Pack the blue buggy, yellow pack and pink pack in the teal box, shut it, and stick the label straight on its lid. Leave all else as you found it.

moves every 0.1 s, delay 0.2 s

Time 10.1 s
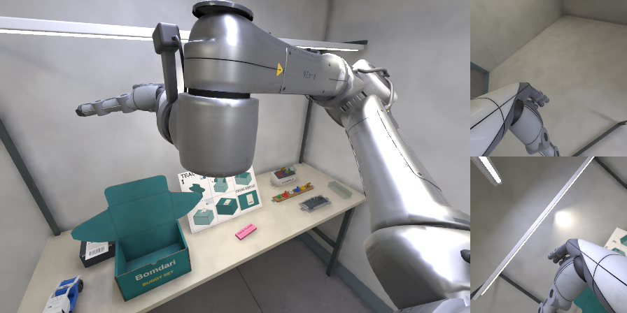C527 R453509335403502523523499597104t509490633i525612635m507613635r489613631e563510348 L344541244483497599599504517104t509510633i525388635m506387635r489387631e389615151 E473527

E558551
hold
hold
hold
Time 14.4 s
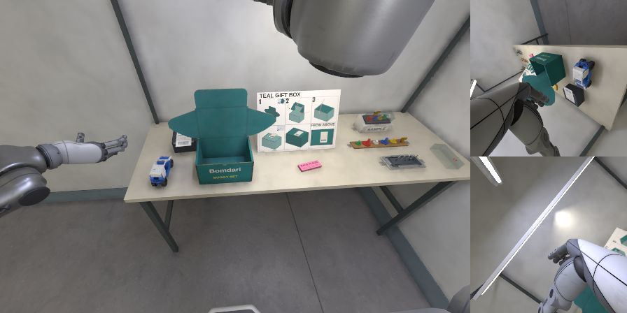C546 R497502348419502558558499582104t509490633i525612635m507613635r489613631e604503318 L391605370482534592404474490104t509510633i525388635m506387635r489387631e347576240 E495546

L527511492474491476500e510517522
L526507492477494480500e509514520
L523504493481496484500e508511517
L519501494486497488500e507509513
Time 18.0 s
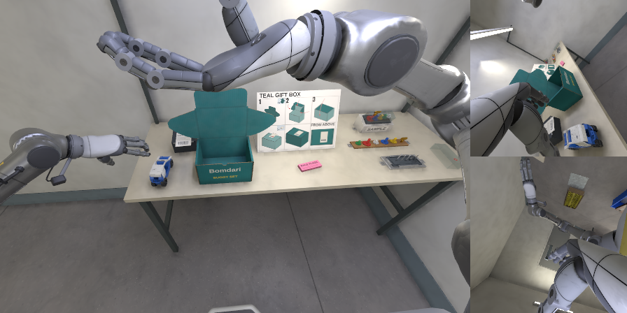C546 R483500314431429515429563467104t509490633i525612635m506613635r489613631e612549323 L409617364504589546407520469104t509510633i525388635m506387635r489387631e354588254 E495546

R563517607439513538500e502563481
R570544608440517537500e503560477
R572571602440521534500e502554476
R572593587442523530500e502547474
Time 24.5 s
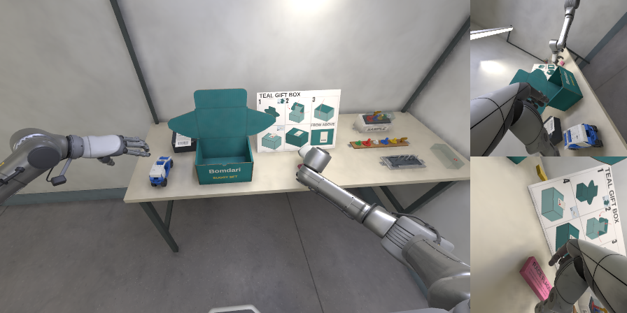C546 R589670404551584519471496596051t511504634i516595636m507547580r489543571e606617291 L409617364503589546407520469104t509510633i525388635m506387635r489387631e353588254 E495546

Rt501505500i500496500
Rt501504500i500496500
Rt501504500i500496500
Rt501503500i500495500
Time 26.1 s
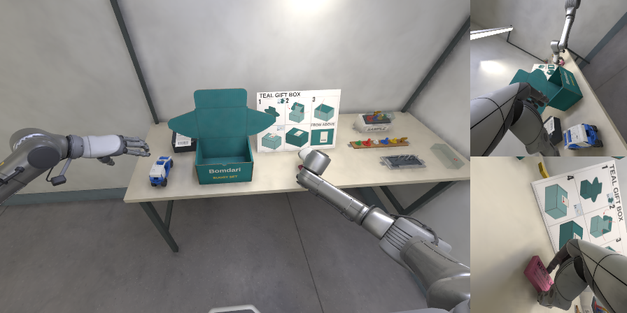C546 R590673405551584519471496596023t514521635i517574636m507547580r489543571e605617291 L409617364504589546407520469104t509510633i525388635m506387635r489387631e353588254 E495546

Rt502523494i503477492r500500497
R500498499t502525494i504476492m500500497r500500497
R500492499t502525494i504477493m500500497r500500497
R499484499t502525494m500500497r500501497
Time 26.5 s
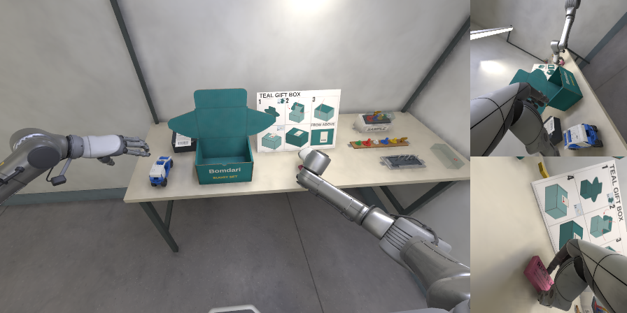C546 R590673405551584519471496596021t514522634i516571635m507547576r489543568e605617291 L409617364504589546407520469104t509510633i525388635m506387635r489387631e353588254 E495546

R497473498t502525494m500500497r500501497
R495463497501502500500t502525494m500500497r500501497
R488456497501503500500t502525494m500500497r500501497
R478454496502504500500t502525494m500500497
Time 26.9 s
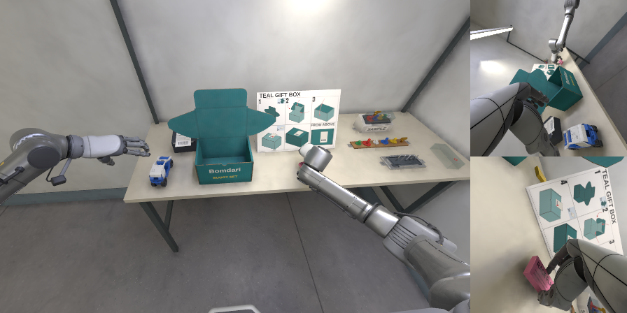C546 R589665404551584519471496596021t514522634i518571636m507547572r489544564e607616291 L409617364504589546407520469104t509510633i525388635m506387635r489387631e353588254 E495546

R466457496502505500500t502525494m500501498r500501498e488496516
R457464495502505500500t502525494m500501498r500502499
R451470495501505500500t502525494m500501499
R448475494501504500500t502525494
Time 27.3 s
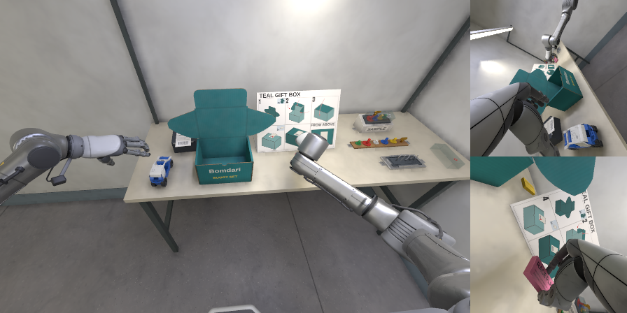C546 R579648403552583519477492597022t514522634i518571636m507548569r489545561e606614294 L409617364503589546407520469104t509510633i525388635m506387635r489387631e353588254 E495546

R445478494501503500500t502525494
R445480494501503500500t502525494
R445483495501503500500t502525494e459499522
R444485495501503500500t502525494e457497521
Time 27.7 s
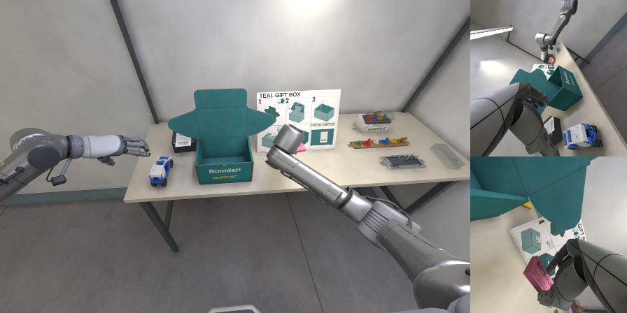C546 R558638401552583518482491598022t514522634i518571636m507548568r489547560e594616301 L409617364503589546407520469104t509510633i525388635m506387635r489387631e353588254 E495546

R444486495501503500500t502525494e455497519
R444488495t502525494e453496517
R444490495501502500500t502525494e453495515
R444491495501502500500t503525494e452493513
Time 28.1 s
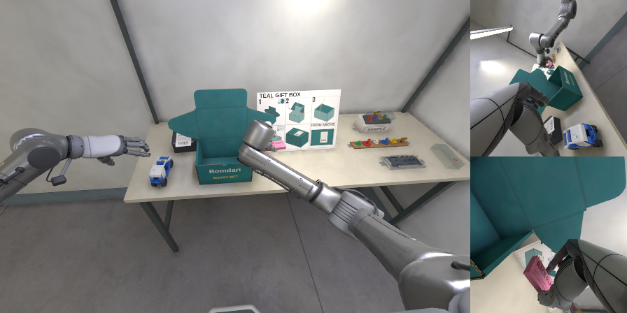C546 R535633399553583517486489598022t514522634i518571636m507548568r489547560e578615309 L409617364503589546407520469104t509510633i525388635m506387635r489387631e354588254 E495546

R444492495501503501500t503525494e450491511
R444494495501502501500t503525494e450489509
R446498496501502501500t503525494e451488507
R451501497501502500500t503525494
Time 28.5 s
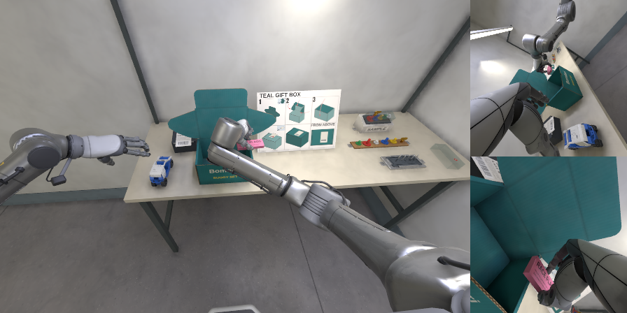C546 R511629398553583516490488599022t514522634i518571636m507548568r489547560e558613315 L409617364503589546407520469104t509510633i525388635m506387635r489387631e354588254 E495546

R465505499501502500500t503525494
R481507500t503525494
R493505500501500501500t503525494
Rt503525494
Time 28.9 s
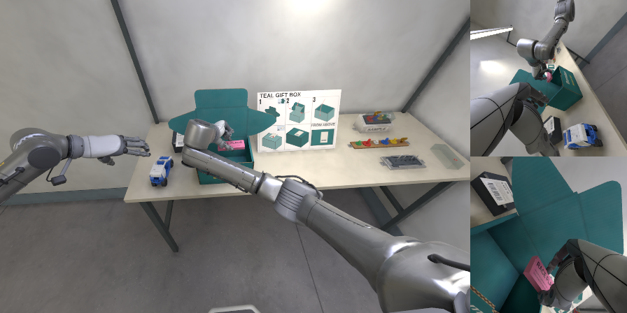C546 R494631398554583515493487599022t514522634i518571636m507548568r489547560e541609316 L410617364504589546407520469104t509510633i525388635m506387635r489387631e354588254 E495546

Rt503525494
Rt503525494
R501499499500500501500t503525494
R502502500499500503500
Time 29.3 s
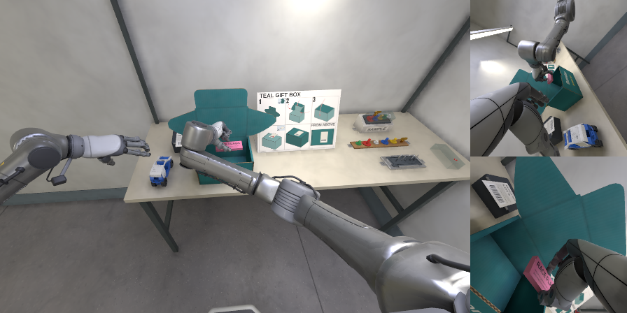C546 R492632398554583516493486599022t514522634i518571636m507548568r489547560e539609316 L410617364504589546407520469104t509510633i525388635m506387635r489387631e354588254 E495546

R502507501498499505500
R503515502497499510500
R504522503494499514500
R504531504491499515500
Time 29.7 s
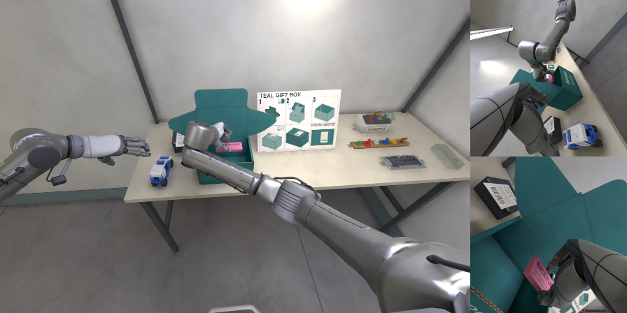C546 R492634398550586514493488599022t514522634i518571636m507548568r489547560e540609315 L410617364504589546407520469104t509510633i525388635m506387635r489387631e354588254 E495546

R504537504489499514500
R503541501486499509500
R502543499484499504500
R500540495485500501500
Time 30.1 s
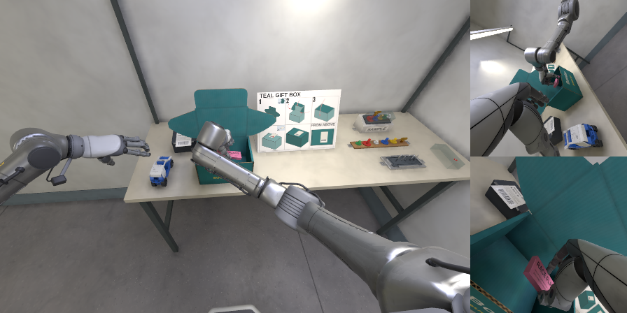C546 R493648400532595502493500600022t514522634i518571636m507548568r489547560e542613313 L409617364504589546407520469104t509510633i525388635m506387635r489387631e354588254 E495546

R501534493487500500500
R502526492490500500500
R502519492493500500500
R502513494495500500500
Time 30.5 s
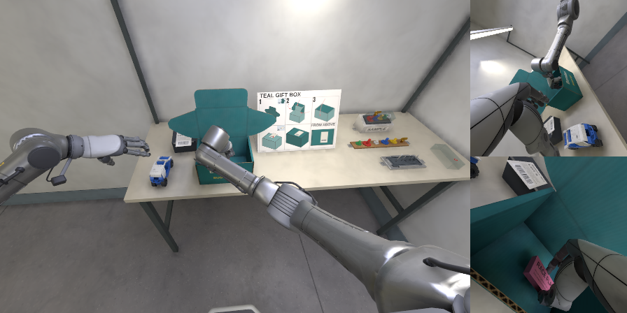C546 R493664397531593482493521597022t514522634i518571636m507548568r489547560e537611313 L409617364504589546407520469104t509510633i525388635m506387635r489387631e354588254 E495546

R501509495
R501504497499500500500
hold
hold
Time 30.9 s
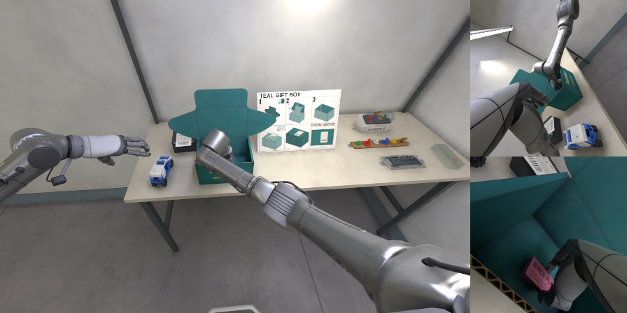C546 R493670395531592476493527596022t514522634i518571636m507548568r489547560e534610313 L409617364504589546407520469104t509510633i525388635m506387635r489387631e354588254 E495546

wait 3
R502500498e501497503
hold
R502499499
hold
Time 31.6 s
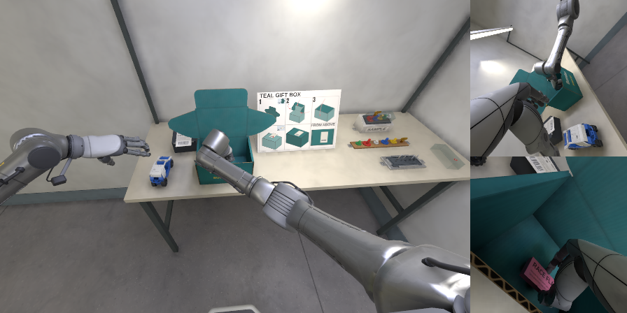C546 R493670395531592476493527596022t514522634i518571636m507548568r489547560e534610313 L410617364504589546407520469104t509510633i525388635m506387635r489387631e354588254 E495546

hold
Rt502513498i500488497
Rt500499500i500499500
Ri501500500
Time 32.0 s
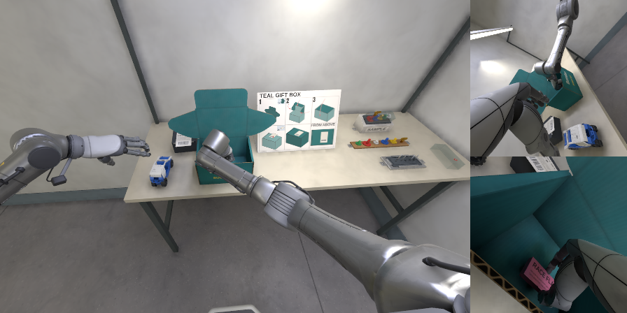C546 R493670395531592476493527596022t514522634i518571636m507548568r489547560e535610313 L410617364504589546407520469104t509510633i525388635m506387635r489387631e354588254 E495546

Ri501500500
Rt500501500i500501500
Rt500499500
Rt499496500i500505500m500500501
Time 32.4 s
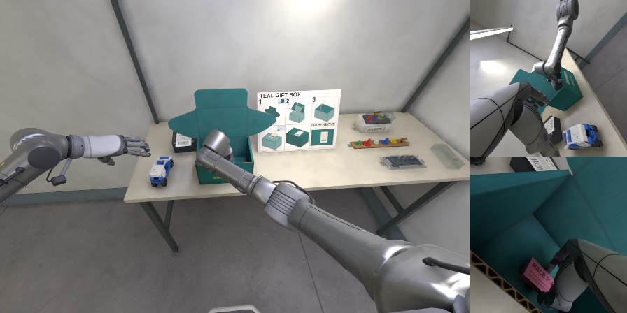C546 R493670395531592476493527596025t513519634i518573636m507548568r489547560e535610313 L409617364504589546407520469104t509510633i525388635m506387635r489387631e354588254 E495546

Rt499493499i500512499m500499506r500498505
Rt499496500i499510499r500499505
Rt500499500i499505500m500500507r500499506
Rt500503500i499500500m500500506r500499505
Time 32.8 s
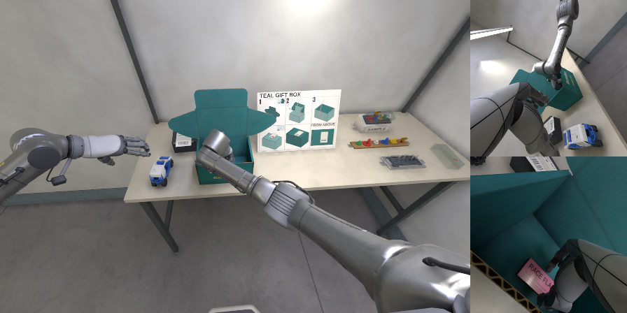C546 R493670395531592476493527596032t513515634i517579636m507548570r489546562e535610313 L409617364504589546407520469104t509510633i525388635m506387635r489387631e354588254 E495546

Rt501504500m500500505r500499505
Rr500499503
Rm500500502r500499502
hold
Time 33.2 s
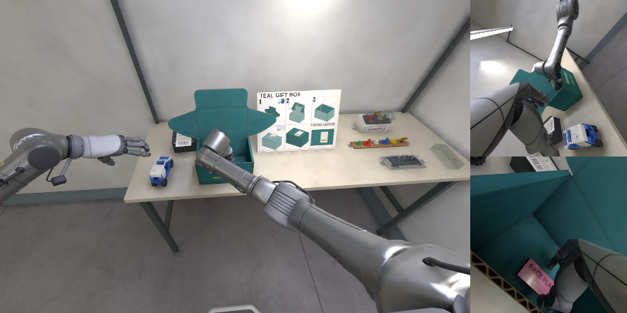C546 R493670395531592476493527596033t513516634i516584635m507547578r489544569e535610313 L409617364504589546407520469104t509510633i525388635m506387635r489387631e354588254 E495546

hold
R501493501502500500500 L495500498499499500500t500497501i500503501m500504500r500504500
R501485504504500501500 L487502497498497501500t501495501i500505501m500505500r500505500
R501472506509500501500 L474506494497494502500m500505500r500505500
R501462507514500501500 L464509492496491502500t501496500i500503500m500505500r500505500
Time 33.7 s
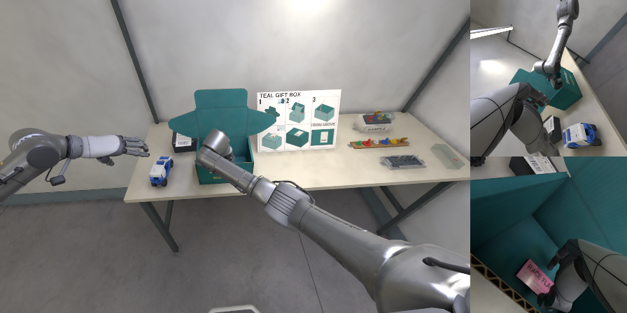C546 R493668396531592478493526596032t513518634i516584635m507547580r489543571e535610313 L408618364503589545407519468103t509508634i525389635m506390635r489389631e354588253 E495546

R500452504518500500500 L456511490496489503500t501497499i500503499m500504500r500504500
R500446501519500498500 L452512490495489503500
R499447497518500491500 L449513490495488503500t500493501i500503500m500503500
R500452495515501486500 L450513490495488503500t500499500i500501500m500501500
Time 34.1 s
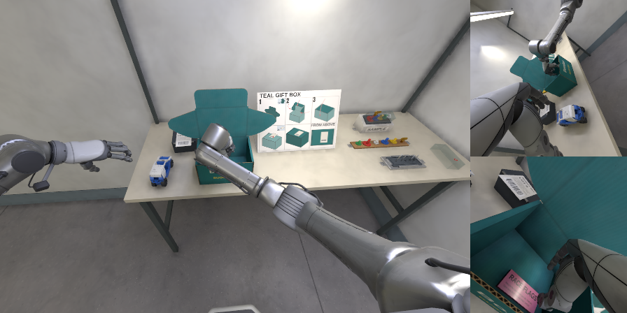C546 R493652399530595497493505600032t513518634i516584635m507547580r489543571e541613313 L392622361495592540412514455090t510502634i525396636m506396635r489395631e351584247 E495546

R505461495509502492500e502491509 L450514490495487503500t500501500
R516469495502503502500 L450513491495487502500m500499500
R534476496498504513500 L450513490495487502500
R550479497496505520500e542509497 L451511490496487502500
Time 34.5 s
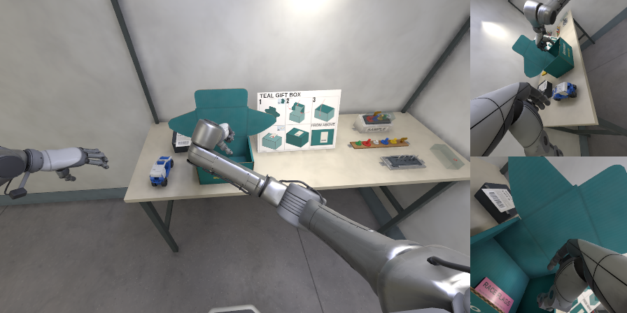C546 R495634398541590513494488599032t513518634i516584635m507547580r489543571e544612314 L370629357486594531421508440088t510501634i525397635m506397635r489395631e349580241 E495546

R560483497496505523500e553508495 L453511490497487502500
R562485497495506524500e551509490 L457510492497487501500
R562488496495506525500 L467508493498490501500
R562490496495506526500 L479506495499494501500
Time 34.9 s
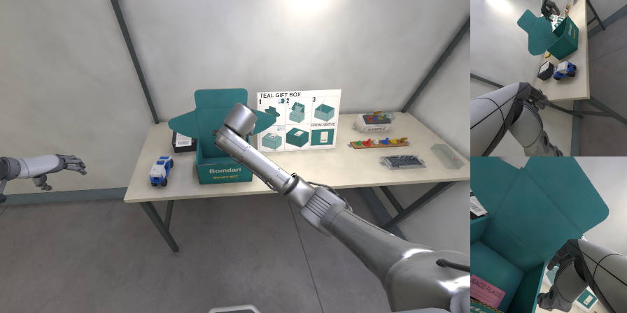C546 R513627397515599507503492600032t513518634i516584635m507547580r489543571e559615313 L349634353480595523433504426089t510501634i525397635m506396635r489395631e348578238 E495546

R563491494495507528500 L491502497500497501500
R561492493495507529500
R554493491496506528500 L501498499
R545493489496506524500
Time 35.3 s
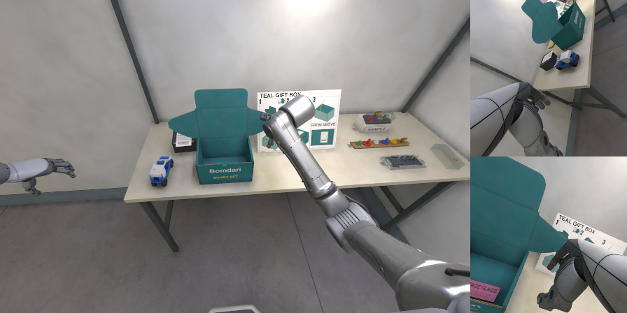C546 R536623395477597501513503599032t513518634i516584635m507547580r489543571e576621304 L341636352478596520439503421089t510501634i525397635m506396635r489396631e348578237 E495546

R536490485497504515500
R530487483
R524487486500500501500
R518491491
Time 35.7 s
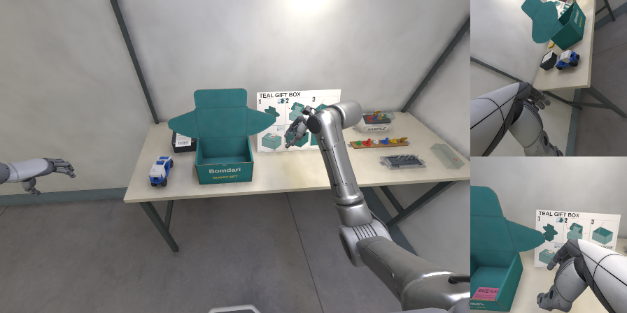C546 R552619390450587499518511598032t513518634i516584635m507547580r489543571e583625296 L341636352478596520439502421089t510501634i525397635m506396635r489396631e347578237 E495546

R511496496
hold
hold
L501499499
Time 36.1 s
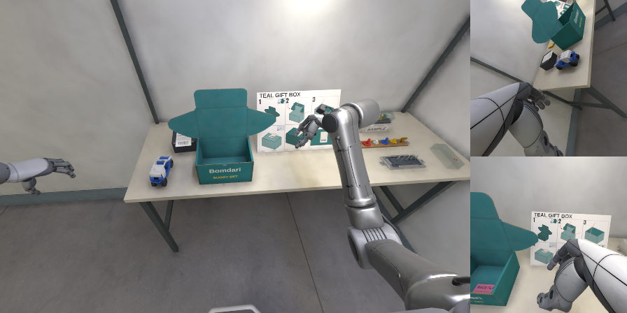C546 R558616387450587499518511598032t513518634i516584635m507547580r489543571e588625294 L341636352478596520439502421089t510501634i525397635m506396635r489396631e347579237 E495546

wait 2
Li500499500m500501500
Lt500502500i498497500m499515498r499509500
Lt499505500i495494500m499542481r499537491
Lt499507499i493493499m500548461r500556466
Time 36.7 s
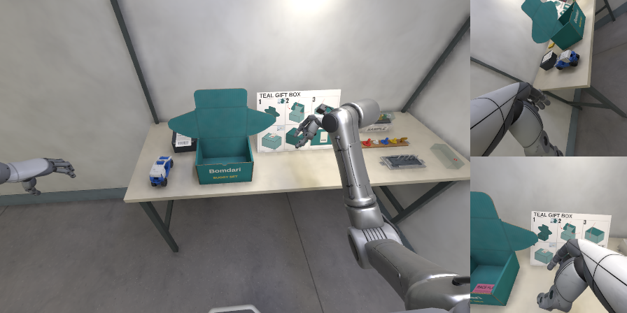C546 R558616387450587499518511598032t513518634i516584635m507547580r489543571e588625294 L341636352478596520439502421088t510502634i525396635m506398635r489396631e348579237 E495546

Lt499506499i494495499m501535456r501545448
Lm501514471r502520455
hold
Lm500501493r500500491
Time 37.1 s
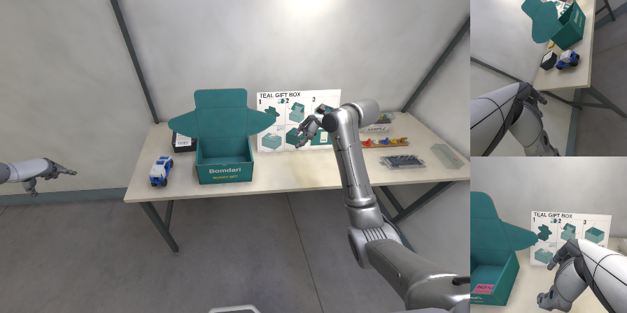C546 R558616387450587499518511598032t513518634i516584635m507547580r489543571e588625294 L341636352478596520439502421074t509509633i517388634m506451591r489456586e348579237 E495546

hold
Le498492504
Le494477504
Lm500500499e491463508
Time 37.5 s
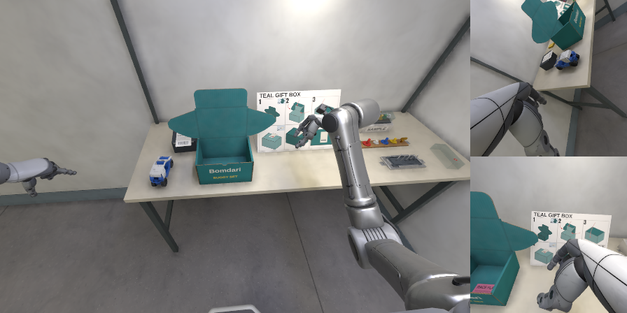C546 R558616387450587499518511598032t513518634i516584635m507547580r489543571e588625294 L341636352478596520439502421073t509510633i516388634m506453581r489457571e348579237 E495546

L502498499e492460510
Le495463510
L501498499e497467512
Le499470512
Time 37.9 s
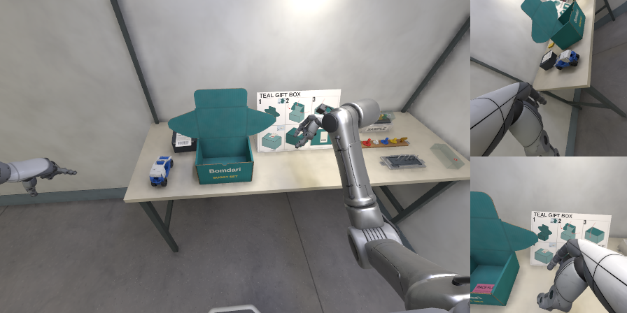C546 R558616387450587499518511598032t513518634i516584635m507547580r489543571e588625294 L341636352478595520439502421073t509510633i516388634m506453580r489457571e345565239 E495546

Re503499501 Le500474513
Le500477513
Re502502503 Le501481512
L501497499e502481513
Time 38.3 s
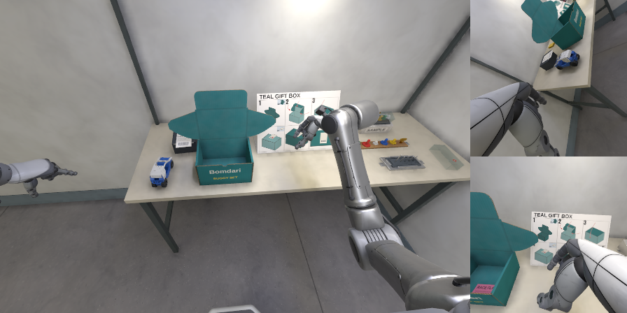C546 R558617387450587499518511598032t513518634i516584635m507547580r489543571e588624293 L341637352478595520439502421073t509510633i516388634m506453580r489457571e344552244 E495546

Le502486511
hold
hold
hold
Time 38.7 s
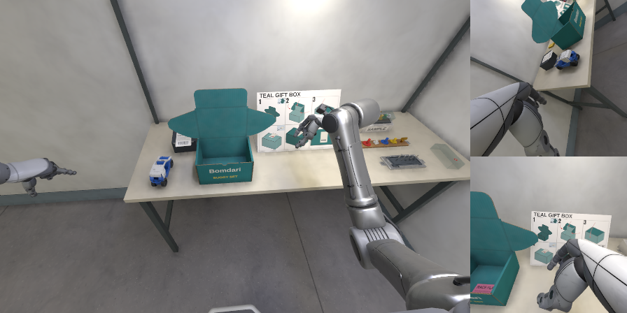C546 R558616387450587499518511598032t513518634i516584635m507547580r489543571e589624294 L341636352478595520439502421073t509510633i516388634m506453580r489457571e344544247 E495546

hold
B500501498
B501504492
B502509483
R501499499 B503514474
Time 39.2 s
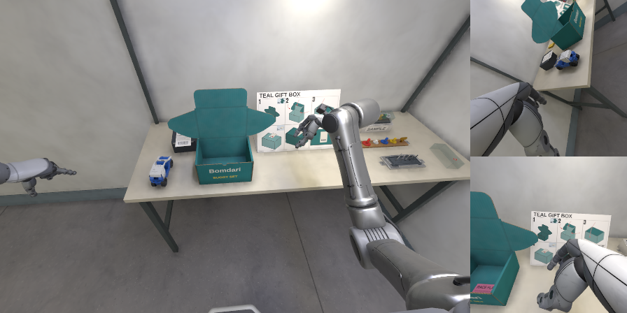C546 R558616387450587499517511598032t513518634i516584635m507547580r489543571e589624294 L341636352478595520439502421073t509510633i516388634m506453580r489457571e344543247 E495546

B505520465
B506524456
B507528448
B508532441
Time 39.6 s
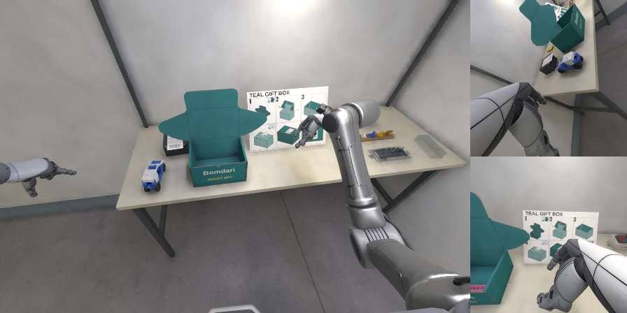C546 R558616387450587499517511598032t513518634i516584635m507547580r489543571e589624295 L341636352478595520439502421073t509510633i516388634m506453580r489457571e345544245 E495546

B510536434
B511539427
B511541423
B512543420
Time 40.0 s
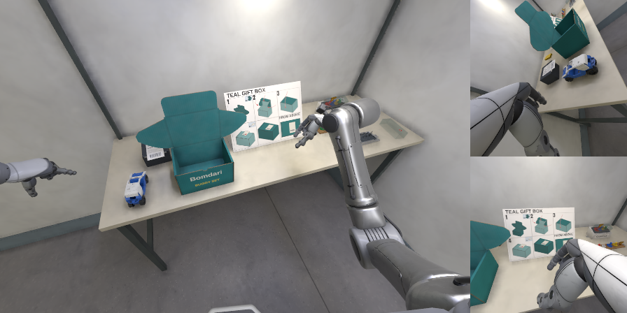C546 R558616387450587499518511598032t513518634i516584635m507547580r489543571e589624296 L341636352478595520439502421073t509510633i516388634m506453580r489457571e345544244 E495546

B513545416
L501498499 B514547414
B514547412
B514547412
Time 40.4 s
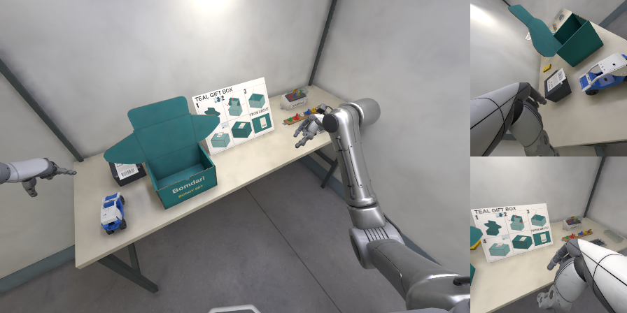C546 R558616387450587499517511598032t513518634i516584635m507547580r489543571e589624297 L341636352478596520439502421073t509510633i516388634m506453580r489457571e346544243 E495546

B513546414
B513546415
B512544418
B511542422
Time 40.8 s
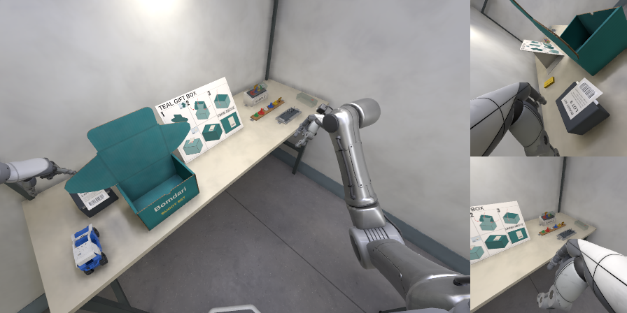C546 R558616387450587499518511598032t513518634i516584635m507547580r489543571e589624296 L341636352478596520439502421073t509510633i516388634m506453580r489457571e346543243 E495546

B510538428
B510536434
B509533440
B508529447
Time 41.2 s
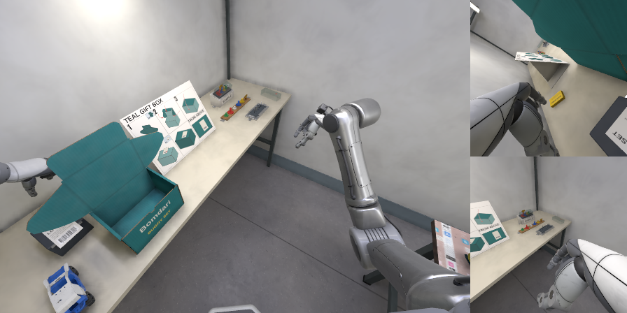C546 R558616387450587499518511598032t513518634i516584635m507547580r489543571e590624296 L341636352478596520439502421073t509510633i516388634m506453580r489457571e346543244 E495546

B506524455
B505519464
B503515472
B502510482
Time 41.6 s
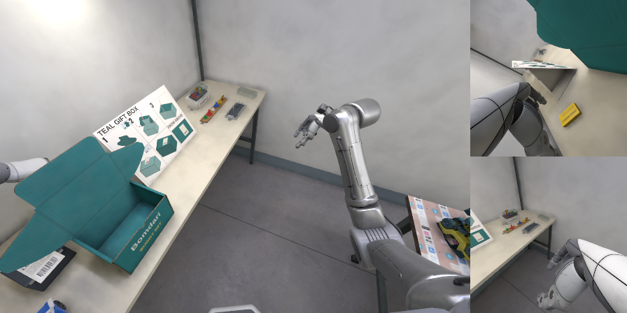C546 R558616387450587499518511598032t513518634i516584635m507547580r489543571e590624294 L341636352478596519439502421073t509510633i516388634m506453580r489457571e346543245 E495546

B501505492
hold
hold
E501500
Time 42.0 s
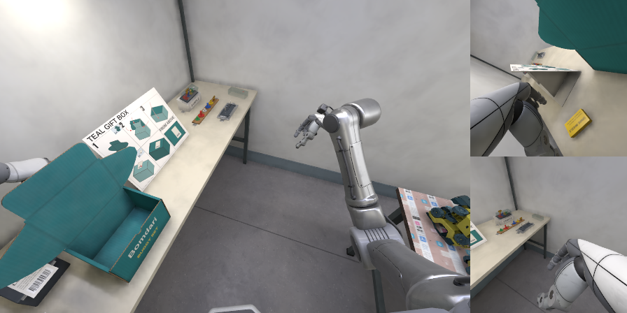C546 R558616387450587499518511598032t513518634i516584635m507547580r489543571e589624294 L341636352478596520439502421073t509510633i516388634m506453580r489457571e345543248 E495546

E513500
E538500
E572500
E606499
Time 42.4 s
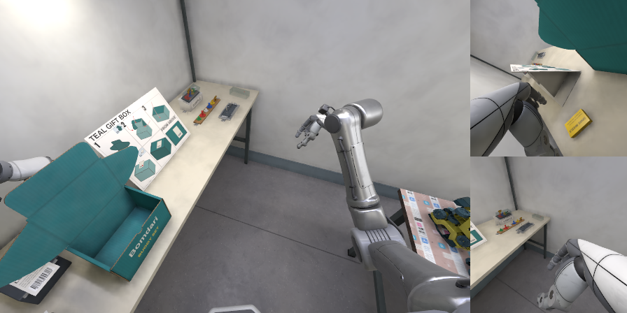C546 R561616386450587500520511597032t513518634i516584635m507547580r489543571e590624292 L344636355478596520437502422073t509510633i516388634m506453580r489457571e345543251 E497546

E630499
E642499
E638499
E621500
